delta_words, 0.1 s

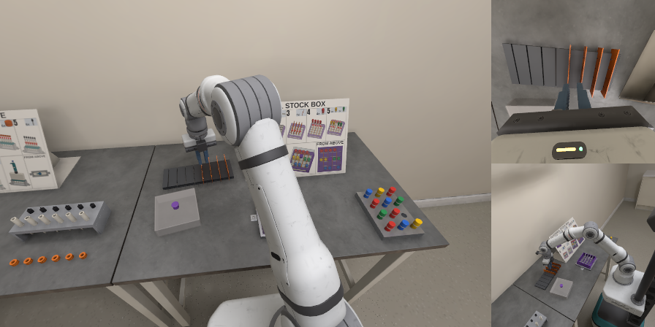R -164 548 606, 0 100 -1, 92 0 39, 14. Base. Camera 1439, 0 68 73, 100 0 0

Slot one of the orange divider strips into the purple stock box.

R left 14 down 18 away 11 cw 8
